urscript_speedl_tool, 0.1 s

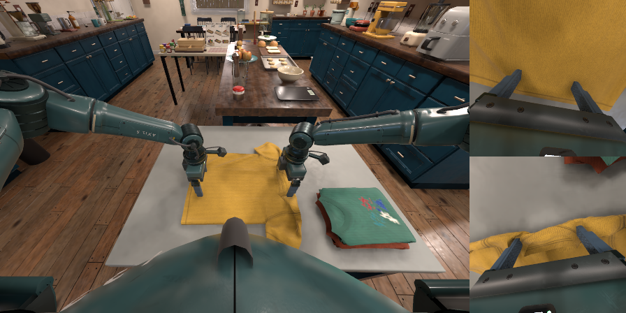R 192 481 343, 2 100 1, 1 1 -100, 108. L -123 485 342, 0 100 0, -1 0 -100, 100. Base. Head 0 46. Camera 1300, 0 72 69, 100 0 0

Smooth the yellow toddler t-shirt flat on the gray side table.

speedl(in_tool([0.020, 0.003, -0.001, 0.00, 0.00, 0.00]), a=5) # right
rq_move(4) # right
speedl(in_tool([-0.040, -0.002, 0.000, 0.00, 0.00, 0.00]), a=5) # left
rq_move(24) # left
set_base([0.000, 0.000, 0.00])
set_head([0.00, 0.00])
